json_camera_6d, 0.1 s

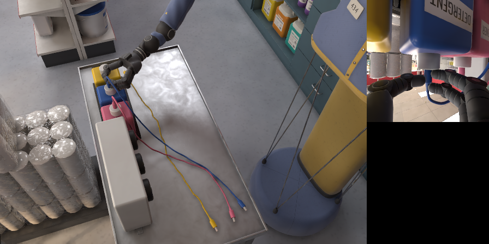R -319 -163 1439, -66 70 -27, 74 53 -42, 7, tips 0 -16 159, 15 15 161, -15 12 159. Camera 1275, 0 -58 -81
{"arm": {"position": [-0.319, -0.163, 1.439], "rotation": [0.145, 0.478, 0.866, 0.736, 0.533, -0.417], "gripper": 0.007, "thumb": [0.000, -0.016, 0.159], "index": [0.015, 0.015, 0.161], "middle": [-0.015, 0.012, 0.159]}}

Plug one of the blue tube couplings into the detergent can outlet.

{"arm": {"position": [-0.319, -0.164, 1.437], "rotation": [0.146, 0.479, 0.866, 0.736, 0.532, -0.419], "gripper": 0.000, "thumb": [0.000, 0.007, 0.142], "index": [0.015, -0.005, 0.148], "middle": [-0.015, -0.006, 0.148]}}
